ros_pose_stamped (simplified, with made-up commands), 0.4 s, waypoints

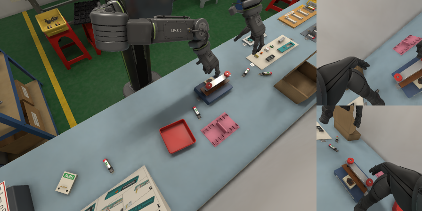R 489 30 158, -10 14 -98, 98 18 -8, 81, tips 13 -11 103, 20 89 104, 5 90 105, -9 34 56, -18 32 50. L 535 193 229, 0 0 -100, -100 0 0, 81, tips 13 11 103, 20 -89 104, 5 -90 105, -9 -34 56, -18 -32 50. Base. Camera 703 -424 675, -36 28 -89, 63 78 -1
right_pose: {position: {x: 0.4887, y: 0.0298, z: 0.1582}, orientation: {x: -0.640, y: -0.763, z: -0.022, w: 0.087}}
right_gripper: {position: 0.0806}
right_thumb: {thumb_x: 0.0126, thumb_y: -0.0106, thumb_z: 0.1032}
right_index: {index_x: 0.0199, index_y: 0.0889, index_z: 0.1043}
right_middle: {middle_x: 0.0053, middle_y: 0.0896, middle_z: 0.1053}
right_ring: {ring_x: -0.0086, ring_y: 0.0340, ring_z: 0.0561}
right_little: {little_x: -0.0184, little_y: 0.0325, little_z: 0.0504}
left_pose: {position: {x: 0.5351, y: 0.1932, z: 0.2293}, orientation: {x: 0.707, y: -0.707, z: -0.001, w: 0.001}}
left_gripper: {position: 0.0806}
left_thumb: {thumb_x: 0.0127, thumb_y: 0.0106, thumb_z: 0.1032}
left_index: {index_x: 0.0198, index_y: -0.0889, index_z: 0.1043}
left_middle: {middle_x: 0.0053, middle_y: -0.0895, middle_z: 0.1052}
left_ring: {ring_x: -0.0085, ring_y: -0.0338, ring_z: 0.0557}
left_little: {little_x: -0.0184, little_y: -0.0325, little_z: 0.0504}
base: {forward: 0.0000, left: 0.0000, turn_left: 0.000}

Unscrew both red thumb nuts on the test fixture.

right_pose: {position: {x: 0.4995, y: 0.0228, z: 0.1618}, orientation: {x: -0.647, y: -0.762, z: 0.000, w: 0.001}}
right_thumb: {thumb_x: 0.0125, thumb_y: -0.0103, thumb_z: 0.1033}
right_middle: {middle_x: 0.0048, middle_y: 0.0896, middle_z: 0.1053}
right_ring: {ring_x: -0.0087, ring_y: 0.0341, ring_z: 0.0560}
right_little: {little_x: -0.0181, little_y: 0.0323, little_z: 0.0506}
left_pose: {position: {x: 0.5350, y: 0.1932, z: 0.2292}, orientation: {x: 0.707, y: -0.707, z: -0.001, w: 0.000}}
left_thumb: {thumb_x: 0.0126, thumb_y: 0.0103, thumb_z: 0.1033}
left_index: {index_x: 0.0199, index_y: -0.0890, index_z: 0.1043}
left_middle: {middle_x: 0.0048, middle_y: -0.0895, middle_z: 0.1052}
left_ring: {ring_x: -0.0086, ring_y: -0.0338, ring_z: 0.0556}
left_little: {little_x: -0.0181, little_y: -0.0323, little_z: 0.0506}
